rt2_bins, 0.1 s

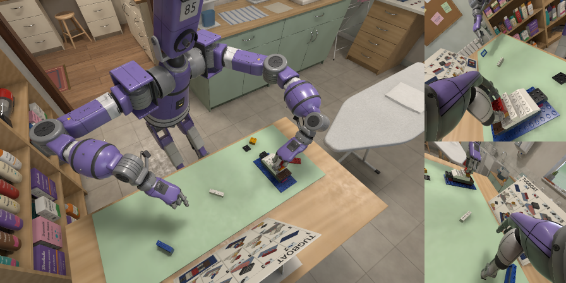R 402 -333 1002, 0 0 -100, 90 44 0, 61, tips 15 -4 125, 15 99 126, 6 43 74, -10 40 66. L 586 95 973, 0 0 -100, 20 98 0, 26, tips 16 -24 124, 24 -64 125, 6 -65 125, -10 -43 55. Base. Camera 733 -429 1729, -46 42 -79, 71 71 -3

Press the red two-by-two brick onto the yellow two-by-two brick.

0 131 137 125 128 128 128 94 128 128 128 128 128 128 128 128 128 128 128 128 128 128 128 128 128 128 220 128 135 129 128 124 129 128 125 129 128 128 128 128 128 128
